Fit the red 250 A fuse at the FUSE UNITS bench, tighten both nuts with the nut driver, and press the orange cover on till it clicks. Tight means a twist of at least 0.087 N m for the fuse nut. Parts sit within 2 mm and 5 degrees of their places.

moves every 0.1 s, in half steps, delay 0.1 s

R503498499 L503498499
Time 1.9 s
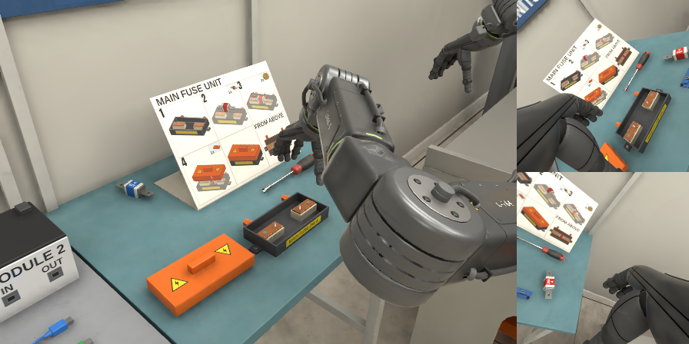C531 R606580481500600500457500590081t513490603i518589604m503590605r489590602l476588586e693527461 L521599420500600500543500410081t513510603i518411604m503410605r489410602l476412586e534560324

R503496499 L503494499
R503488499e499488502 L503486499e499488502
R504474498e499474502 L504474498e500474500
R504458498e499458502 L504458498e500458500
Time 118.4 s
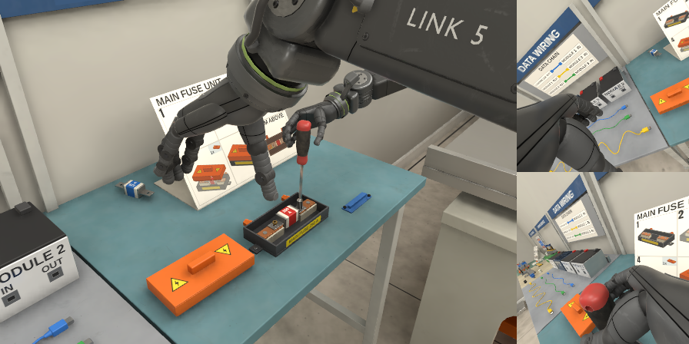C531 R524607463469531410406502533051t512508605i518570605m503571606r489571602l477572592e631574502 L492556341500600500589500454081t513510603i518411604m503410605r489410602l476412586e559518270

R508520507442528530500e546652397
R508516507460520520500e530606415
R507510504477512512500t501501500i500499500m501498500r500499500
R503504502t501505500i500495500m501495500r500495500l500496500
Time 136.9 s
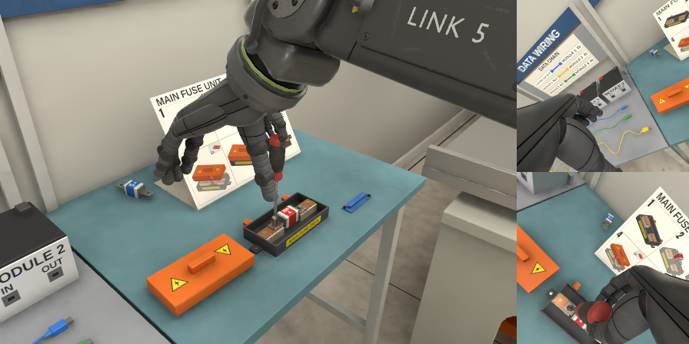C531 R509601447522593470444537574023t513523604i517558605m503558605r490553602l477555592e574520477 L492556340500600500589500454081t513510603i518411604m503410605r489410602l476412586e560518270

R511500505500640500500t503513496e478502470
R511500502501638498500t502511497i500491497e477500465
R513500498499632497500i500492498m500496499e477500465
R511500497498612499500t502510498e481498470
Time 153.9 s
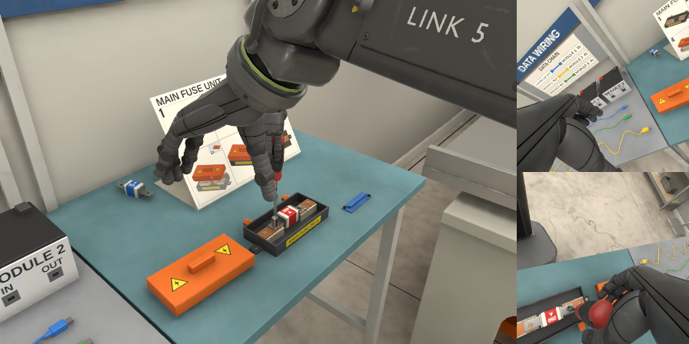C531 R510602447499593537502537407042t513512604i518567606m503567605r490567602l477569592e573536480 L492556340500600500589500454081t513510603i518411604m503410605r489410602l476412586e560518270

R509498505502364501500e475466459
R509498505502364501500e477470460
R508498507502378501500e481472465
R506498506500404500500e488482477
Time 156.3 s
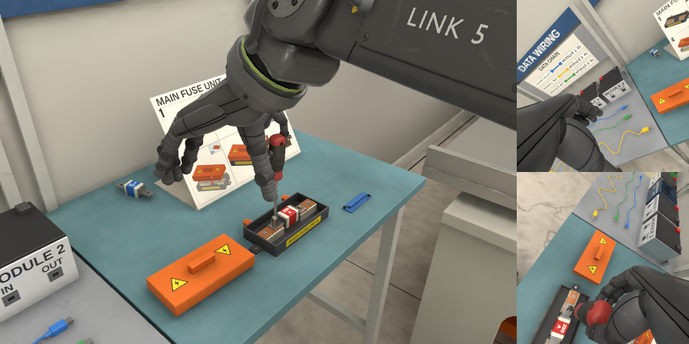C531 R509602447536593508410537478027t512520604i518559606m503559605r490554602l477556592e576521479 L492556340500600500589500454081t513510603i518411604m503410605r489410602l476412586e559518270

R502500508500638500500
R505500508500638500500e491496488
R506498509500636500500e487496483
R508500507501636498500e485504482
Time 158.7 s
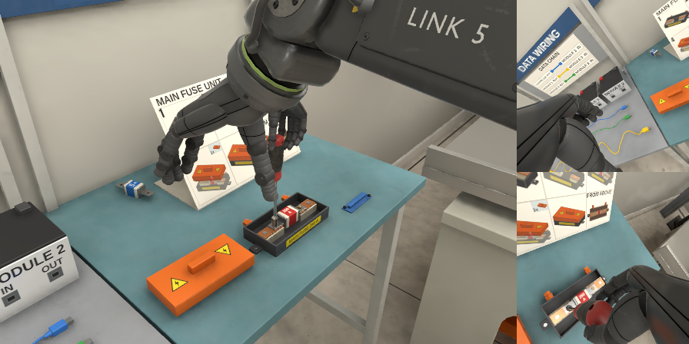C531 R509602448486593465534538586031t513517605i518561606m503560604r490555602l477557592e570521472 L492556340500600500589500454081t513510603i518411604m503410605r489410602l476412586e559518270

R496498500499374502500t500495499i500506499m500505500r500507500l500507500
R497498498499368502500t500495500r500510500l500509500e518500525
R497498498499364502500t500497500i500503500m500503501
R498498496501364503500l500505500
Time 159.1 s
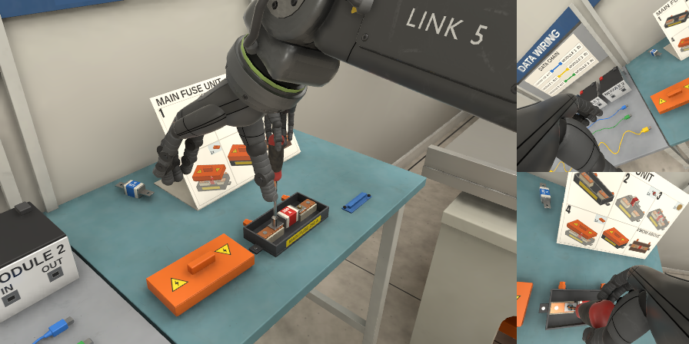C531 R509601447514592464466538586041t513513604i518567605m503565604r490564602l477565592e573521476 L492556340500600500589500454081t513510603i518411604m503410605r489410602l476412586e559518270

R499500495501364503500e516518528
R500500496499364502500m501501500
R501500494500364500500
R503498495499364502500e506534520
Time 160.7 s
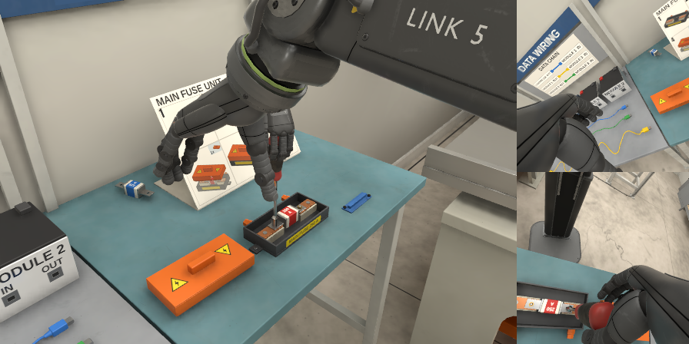C531 R510602447481593532546538420042t513512604i518567606m504567605r490567602l477568592e570532476 L492556340500600500589500454081t513510603i518411604m503410605r489410602l476412586e560518270

R508498507500390500500e484474469
R506498506500418500500t500503500i500497500m500497500r500497500l500497500e490480478
R504498505500450500500t500505500i500495500m500492500r500495500l500495500
R503500502500472500500t500505500i500494500m500495500l500495500
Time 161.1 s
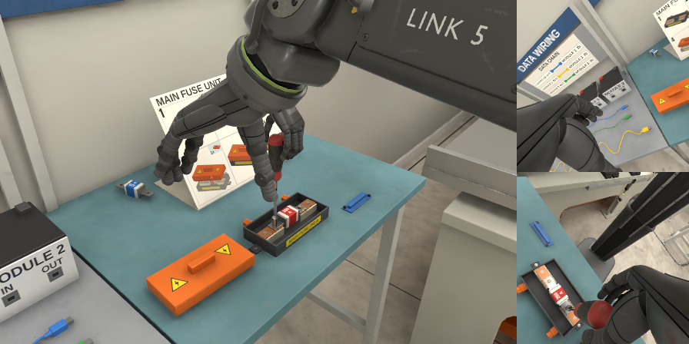C531 R510601447466593515585537462039t513513604i518565606m504565605r490565602l477567592e569528472 L492556340500600500589500454081t513510603i518411604m503410605r489410602l476412586e559518270

Rt500504500i500494500m500495500r500495500l500495500
R503498499500500500500t500504500i500494500m500496500r500495500l500495500
R503498499500522500500t500504500l500496500
R503498499500548500500t500504500r500497500
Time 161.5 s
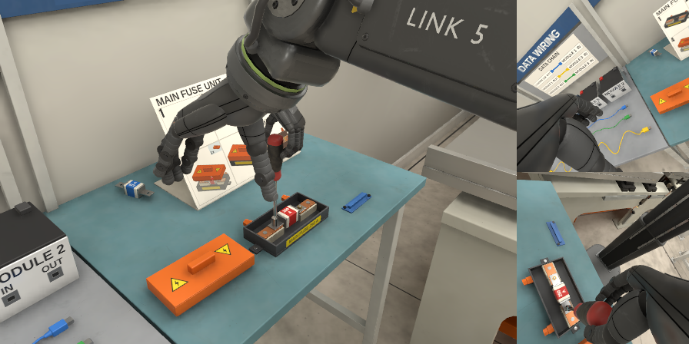C531 R510602447465593512587537468027t513518605i518558606m504558605r490559602l477560592e568528472 L492556340500600500589500454081t513510603i518411604m503410605r489410602l476412586e559518270

R502500497500582500500t500505499i500495499r500494500l500494500e502498504
R500500496500610500500t501511497i499491498m500498499
R498498496500628500500t502515496i499489497m500496499
R497498498500634500500t502513497i499490497
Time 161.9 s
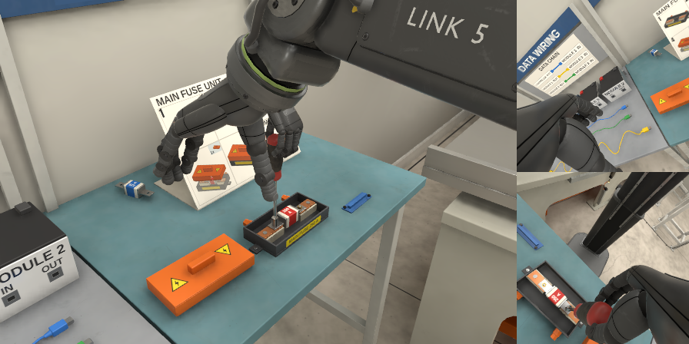C531 R510602447476593528560537429023t512521604i518557606m504557605r490553602l477555592e570527474 L492556340500600500589500454081t513510603i518411604m503410605r489410602l476412586e559518270

R496498500500636500500t502513497i500489497m500495499r500498500l500498500e518506528
R496498500499636502500
R495498501499636502500t502511497i499490497e517478515
R496498502499636502500t501509498i499492498m500496499
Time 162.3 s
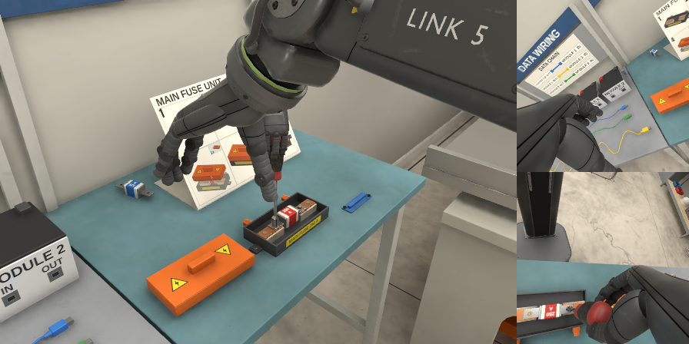C531 R509602447505593537490537408023t513522604i518557606m504557605r490551602l477553592e573526478 L492556340500600500589500454081t513510603i518411604m503410605r489410602l476412586e559518270

R497498505500636500500t501507498e513470506
R499498506500636500500t501507499i500493499m500497499e513482510
R498498508500636500500t501507499e511490509
R499498509500636500500t501508499i499492498e507490504
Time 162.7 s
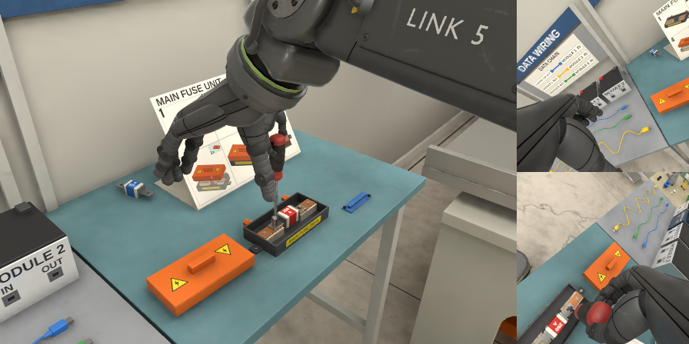C531 R509602447530593522425538445023t513521604i518557606m504557605r490551602l477552592e575522479 L492556340500600500589500454081t513510603i518411604m503410605r489410602l476412586e560518270

R500498507500636500500t501507499i499493498m500498499e503492499
R502498508500636500500t501505499i499495498e497492493
R503498507500636500500t501504500i500495499m500499500e493494489
R505498508500638500500t501504499i500495499e489498487
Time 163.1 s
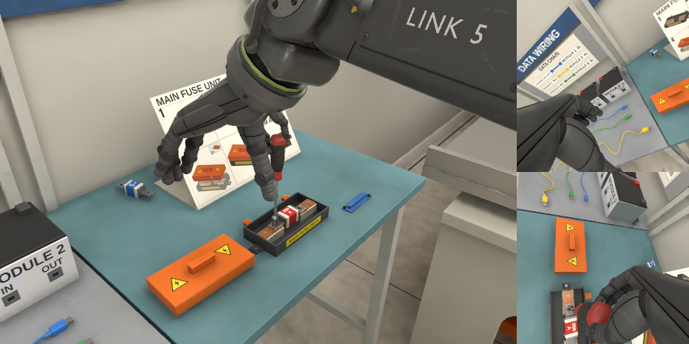C531 R509602447537593492409538517024t513520604i517557606m504557605r490551602l477552592e575520479 L492556340500600500589500454081t513510603i518411604m503410605r489410602l476412586e559518270

R505498508500638500500t502508498i500493498m500497499e488504486
R508500507501636498500t502507498i500494498m500497499e484510483
R509500505501636498500t501505499
R510498503501636498500t501509498i499492498
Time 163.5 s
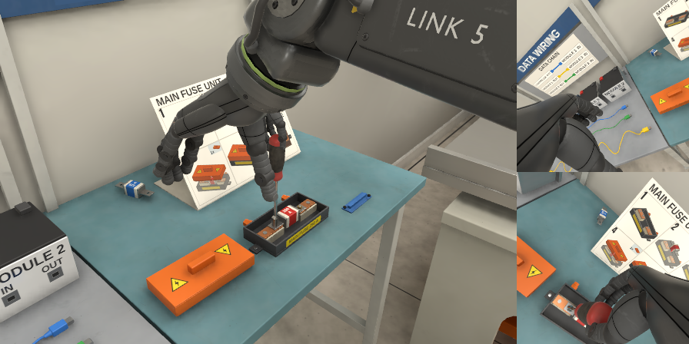C531 R509602448519593468451538578024t513521604i518557605m503557605r490551602l477552592e573521476 L492556340500600500589500454081t513510603i518411604m503410605r489410602l476412586e559518270

R511498502501636498500t501515497i499490498m500496499e478500468
R512498500498634499500t502517496i499488497m500495499e479496466
R510498499498614499500e481498470
R508498498498588499500t501512497i500490497m500496499e486502477
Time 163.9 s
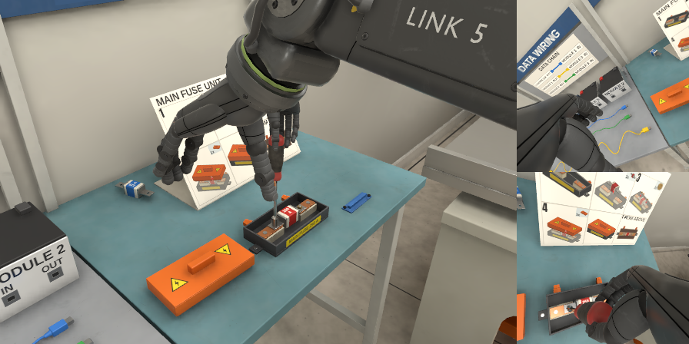C531 R509602448490593464523538590022t513522604i518557606m503557605r490551602l477552592e570520471 L492556340500600500589500454081t513510603i518411604m503410605r489410602l476412586e560518270

R507500497498554499500t501508498i500491498
Rt500506499i500493498m500497499
Rt500505499
Rt500505499i499494499
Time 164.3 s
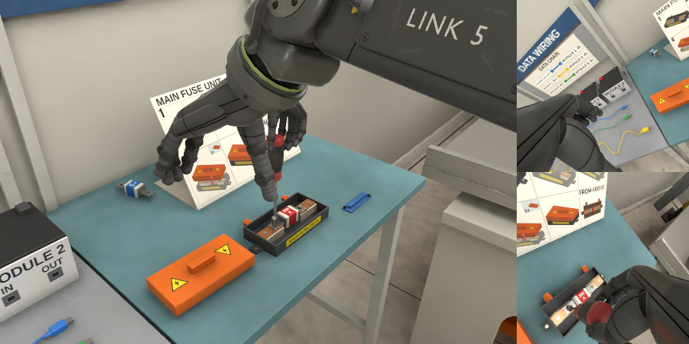C531 R509602448480593468550538578023t513521604i518557606m503557605r490551602l477552592e569520470 L492556340500600500589500454081t513510603i518411604m503410605r489410602l476412586e559518270

Rt501506499i499493499
Rt501509498
R503498502500498500500t501504499i500496499m500499499
R502498504500496500500t501500500i500500499m500501500
R502498504499484502500t500499500i500501500r500501500l500501500
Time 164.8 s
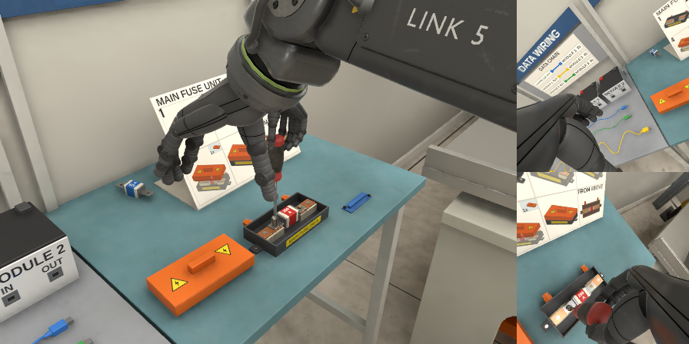C531 R509602448480593468549537579025t513520604i518557606m503557605r490551602l477552592e569520470 L492556340500600500589500454081t513510603i518411604m503410605r489410602l476412586e559518270

R502498501499466502500t500498500i500502500m500502500r500502500l500502500
R500498500499438502500t500498500i500502500m500502500r500503500l500503500
R497498501500406500500t500497500i500503500m500503500r500504500l500504500e510498515
R497498501500380500500t500493500i500508500m500508500r500510500l500510500
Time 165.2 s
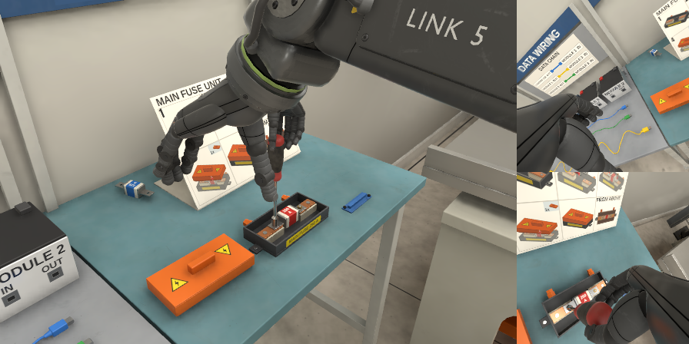C531 R509601448491593463521538590030t513518604i518560606m503560605r490554602l477555592e570520472 L492556340500600500589500454081t513510603i518411604m503410605r489410602l476412586e559518270

R496498500500368500500r500510500l500511500
R497500498499364502500t500496500r500511500l500510500e520526540
R498498496499364502500l500506500
R499498497499364502500
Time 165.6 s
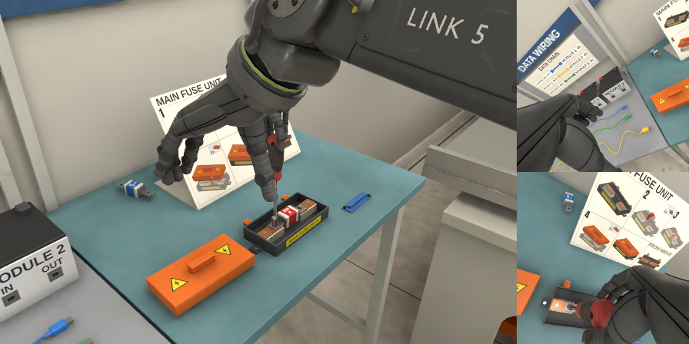C531 R509601447521592468449538577042t513512604i518567606m503567605r490566602l477568592e574522478 L492556340500600500589500454081t513510603i518411604m503410605r489410602l476412586e559518270

R500498496501364503500e516524528
R500500496501364503500
R501498494499364502500
R503498495499364502500e507536519
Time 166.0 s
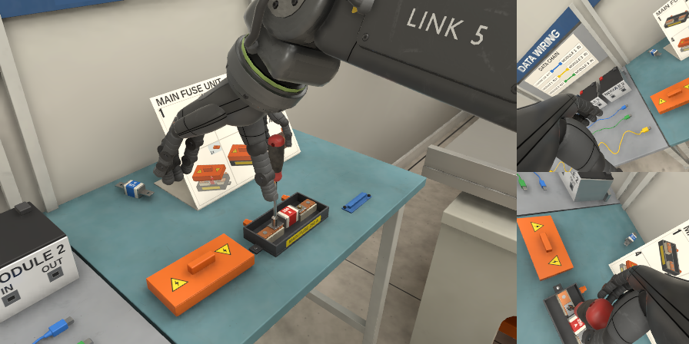C531 R509601447537593494409538515043t513512604i518567606m503567605r490567602l477569592e576527483 L492556340500600500589500454081t513510603i518411604m503410605r489410602l476412586e559518270

R505500496499364502500
R508500495499364502500
R508500495499364502500e492538498
R509500496499364502500e487528490
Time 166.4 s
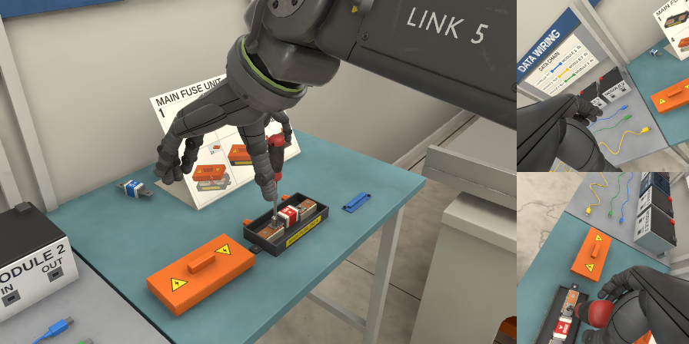C531 R509601447530593523427537443043t513512604i518567606m503567605r490567602l477569592e577534484 L492556341500600500589500454081t513510603i518411604m503410605r489410602l476412586e559518270

R509498496499364502500e484520483
R511498497500364500500e479524480 Le497500501
R512498500500364500500e476512474
R511500502500362500500e474484466
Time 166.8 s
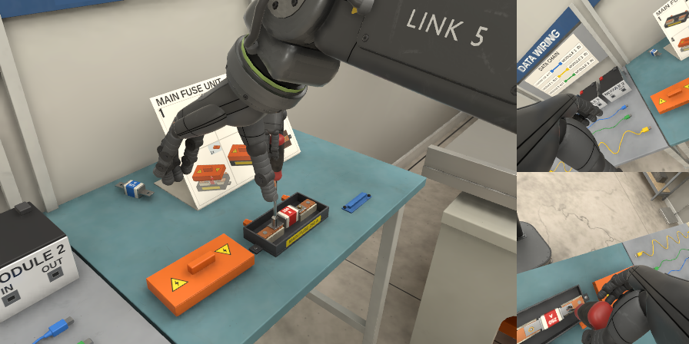C531 R510601447503593537492537408043t513512604i518567606m503567605r490567602l477569592e574537482 L492556340500600500589500454081t513510603i518411604m503410605r489410602l476412586e560518270

R510500503499362502500e473466460
R509498505499364502500e474460458
R508498507502364501500e477462458
R508498507502378501500e481470465
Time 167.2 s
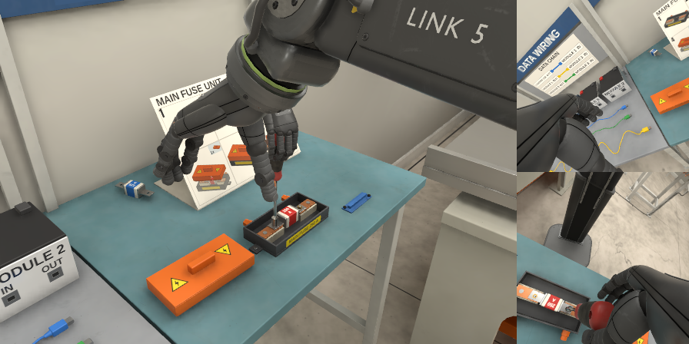C531 R510602447474593527563537432043t513512604i518567606m503567605r490567602l477569592e570531475 L492556340500600500589500454081t513510603i518411604m503410605r489410602l476412586e560518270

R506498506500404500500e488484477
R504498505500434500500t500506500i500495499m500495500r500495500l500495500e492494486
R502498504500462500500m500490500r500490500l500490500
R503500502500480500500i500495500m500495500r500495500l500494500e496494491
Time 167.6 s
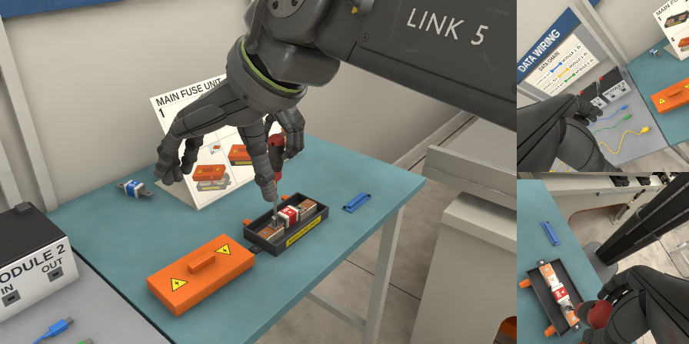C531 R510601447465593512587537467035t513516604i518563605m503562605r490563602l477564592e569529473 L492556340500600500589500454081t513510603i518411604m503410605r489410602l476412586e559518270

Rt500504500i500496500m500495500r500495500l500496500
R504498500500510500500i500496500m500497500r500497500l500498500
R504498498500534500500t500499500i500495500
R501498498500566500500t500505499i500498500m500499500r500497500l500497500
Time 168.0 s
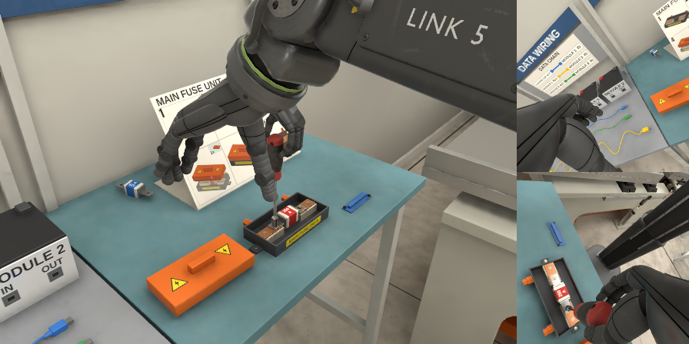C531 R510601447466593514586537464030t513517605i518560605m503558605r490557602l477559592e569528472 L492556340500600500589500454081t513510603i518411604m503410605r489410602l476412586e559518270

R500498496500598500500t501513497i499496499m500498499e504496505
R499498495500622500500t502520495i499493498m500497498
R498498496500632500500t502517496
R497498498500636500500i500489498m501493498r500498500l500498500e516500524
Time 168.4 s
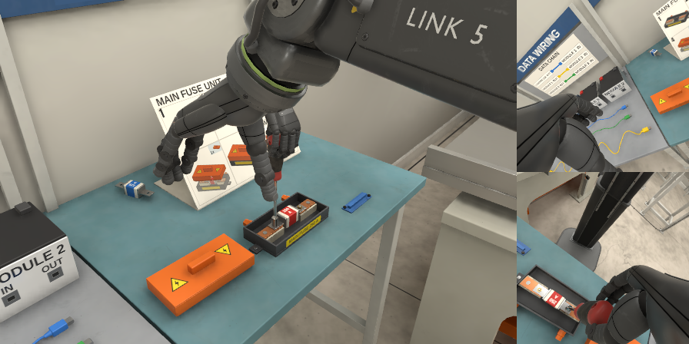C531 R510601447482593533546537419027t513521604i517561605m503560605r490556602l477557592e570527474 L492556340500600500589500454081t513510603i518411604m503410605r489410602l476412586e559518270

R496498500500636500500
R496498500500636500500t501514496
R496498502499636502500t501515496
R496500502499636502500e516476512
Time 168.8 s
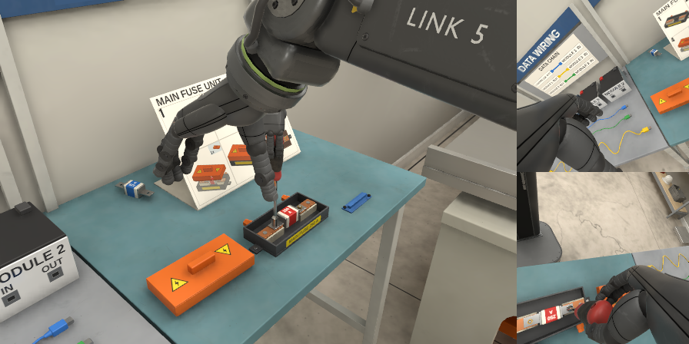C531 R509601447512593536472538412027t513521604i518560605m503559605r490554602l477556592e573524477 L492556340500600500589500454081t513510603i518411604m503410605r489410602l476412586e559518270

R497498505500636500500e514482511
R498498508500636500500e513486510
R498498508500636500500e509488505
R500500507500636500500e505492503
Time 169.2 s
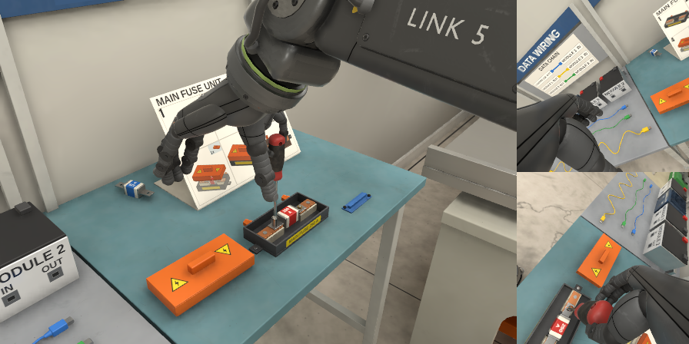C531 R509601447534593515416537460027t513521604i518560605m503559605r490554602l477555592e575521479 L492556340500600500589500454081t513510603i518411604m503410605r489410602l476412586e559518270

R502500508500638500500e500498500
R504500509500638500500
R505500508501638498500e491498488
R506498506501636498500e488502486
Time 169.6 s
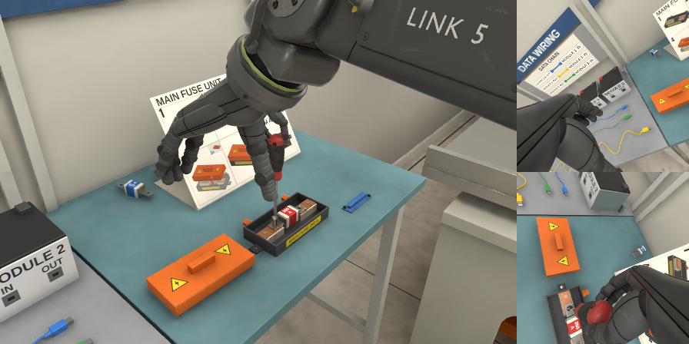C531 R509601447534593485414537535027t513520604i518560605m503559605r490554602l477555592e575520479 L492556340500600500589500454081t513510603i518411604m503410605r489410602l476412586e559518270

R508500507501636498500e485512486
R509500505501636498500e485516486
R511500505499638497500e482512480
R512500503499638497500e478502470
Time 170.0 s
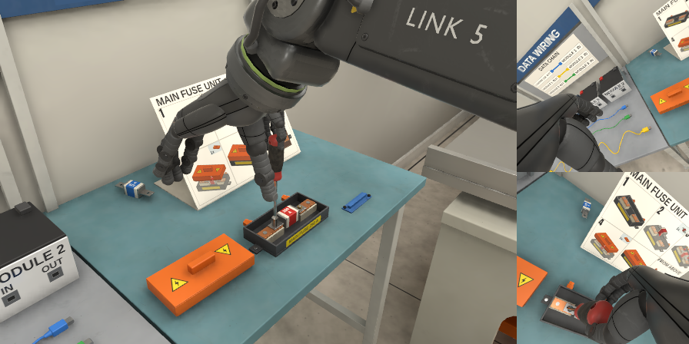C531 R509601448513593465467538587027t513521604i518560605m503559605r490554602l477555592e573521476 L492556340500600500589500454081t513510603i518411604m503410605r489410602l476412586e559518270

R512500500499636497500e477498465
R510498499501624498500e480496467
R508498498498602499500
R508500498498572499500
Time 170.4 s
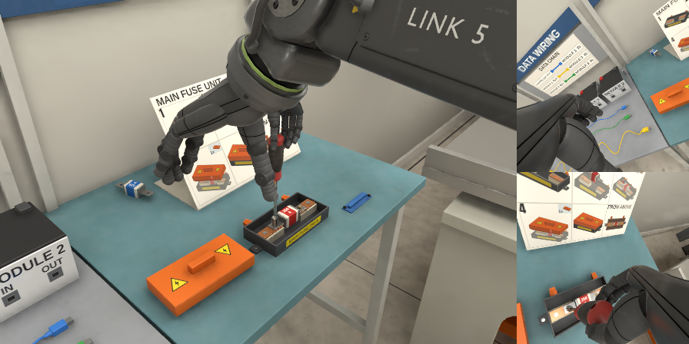C531 R509601448485593466535538586027t513521604i518560605m503560605r490554602l477555592e570520471 L492556340500600500589500454081t513510603i518411604m503410605r489410602l476412586e559518270

hold
hold
hold
hold
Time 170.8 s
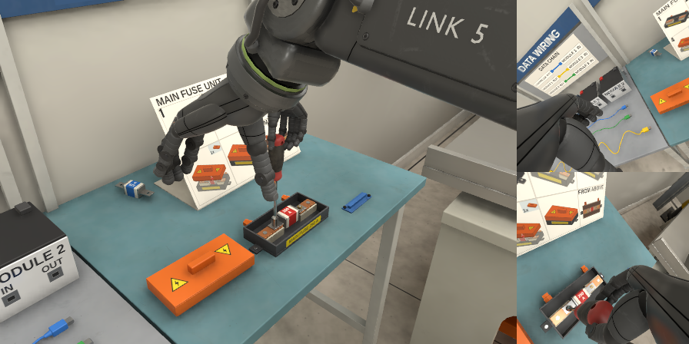C531 R509602448480593468549537579027t513521604i518560605m503559605r490554602l477555592e569521471 L492556340500600500589500454081t513510603i518411604m503410605r489410602l476412586e559518270

R503498499500498500500t502512497i499492498m500494498
R504498500499492502500t501504499i500497499m500498499
R502498501499474502500t500499500i500501500m500501500r500501500l500501500
R500498500499452502500t499499500i500501500m500502500r500502500l500502500
R496498500499416502500t499499500i500502500m500502500r500503500l500503500e507498511
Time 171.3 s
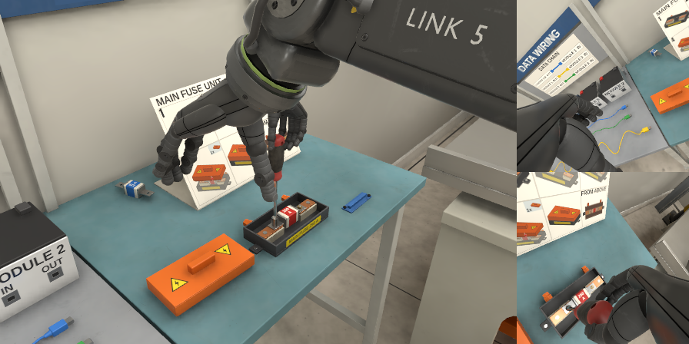C531 R509601448483593467542538583029t513519604i518561605m503560605r490554602l477556592e570521471 L492556340500600500589500454081t513510603i518411604m503410605r489410602l476412586e559518270

R496500500499386502500t500498500i500502500m500503500r500503500l500503500
R496498500500366500500t500494500i500505500m500505500r500507500l500507500
R497498498500358500500m500505500r500510500l500510500e518506528
R497498498499356502500r500509500l500509500
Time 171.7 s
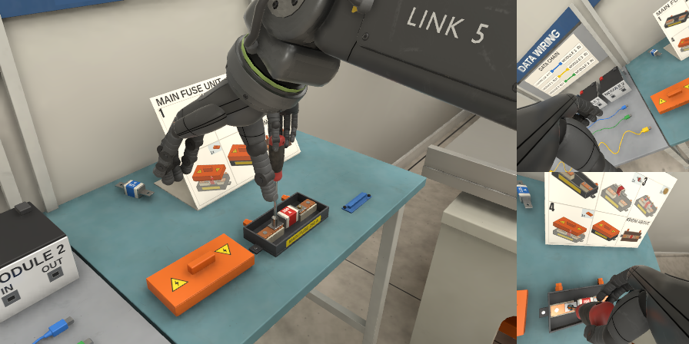C531 R509601447508593463480538590037t513515604i518565605m503565605r490560602l477562592e572521476 L492556340500600500589500454081t513510603i518411604m503410605r489410602l476412586e560518270

R498498496499356502500i499501500m500501500e517514529
R499498495499358502500
R501500494501358503500
R501500494499358502500e512532523
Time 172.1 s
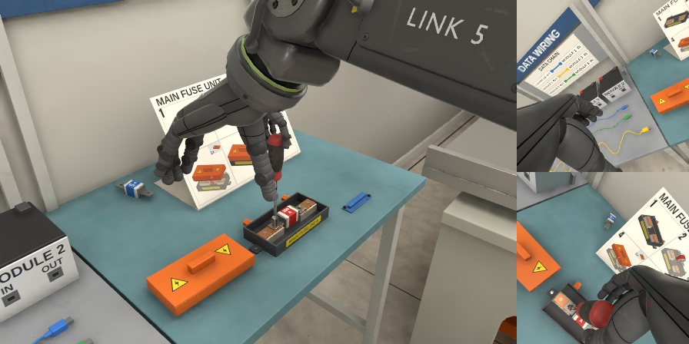C531 R509601447534592482418538543042t513513604i518567605m503567605r490567602l477569592e576524481 L492556340500600500589500454081t513510603i518411604m503410605r489410602l476412586e559518270

R504500493499356502500
R504498493499356502500
R508498495499356502500e499544509
R509500496499356502500e495542501
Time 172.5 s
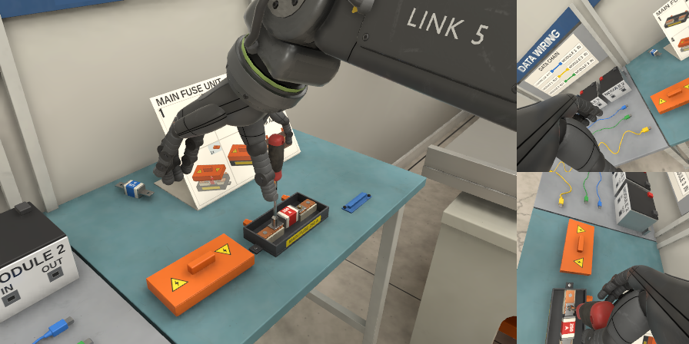C531 R509601447535593514414538466042t513513604i517567605m503567605r490567602l477569592e576531484 L492556340500600500589500454081t513510603i518411604m503410605r489410602l476412586e559518270

R509500496499356502500e488540493
R511500497499356502500e487536487
R510500499499356502500e480522479 Le497500501
R511498502500356500500e475494468
